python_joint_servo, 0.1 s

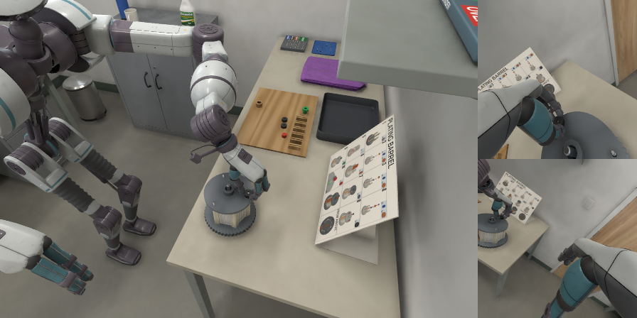R joints 26 66 36 129 72 -98 23, 515 -496 340, 0 0 -100, 100 0 0, 119, tips 21 -14 152, 30 130 154, 6 130 155. L joints 111 21 -90 95 49 -75 72, 795 -95 153, 0 2 -100, -99 12 0, 17, tips 22 -40 153, 34 -78 154, 8 -77 153. Torso joints 444. Base. Camera 915 -585 844, -20 65 -73, 96 27 -2
right.servo_j([0.459, 1.146, 0.621, 2.247, 1.263, -1.717, 0.399])
right.gripper.move(0.119)
right.move_thumb(0.021, -0.014, 0.152)
right.move_index(0.030, 0.130, 0.154)
right.move_middle(0.006, 0.130, 0.155)
left.servo_j([1.931, 0.368, -1.579, 1.657, 0.855, -1.316, 1.258])
left.gripper.move(0.017)
left.move_thumb(0.022, -0.040, 0.153)
left.move_index(0.034, -0.078, 0.154)
left.move_middle(0.008, -0.077, 0.153)
torso.move(0.444)
base.move(0.000, 0.000, 0.000)

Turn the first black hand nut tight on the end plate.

right.servo_j([0.459, 1.146, 0.621, 2.246, 1.262, -1.718, 0.397])
left.servo_j([1.956, 0.434, -1.609, 1.647, 1.018, -1.036, 0.859])
left.gripper.move(0.002)
left.move_thumb(0.026, -0.072, 0.139)
left.move_index(0.031, -0.062, 0.149)
left.move_middle(0.008, -0.063, 0.147)
